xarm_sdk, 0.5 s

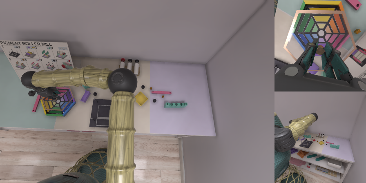R 568 318 118, 0 -1 -100, 93 38 0, 21. Base. Camera 364 -211 1000, 36 2 -93, 18 -98 5
arm.set_servo_cartesian([568.5, 317.8, 118.0, -179.8, 0.2, 112.2])
arm.set_gripper_position(157)
base.move(0.0, 0.0, 0.0)

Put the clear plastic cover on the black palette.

arm.set_servo_cartesian([553.7, 344.9, 73.4, -180.0, -0.1, 112.3])
arm.set_gripper_position(85)
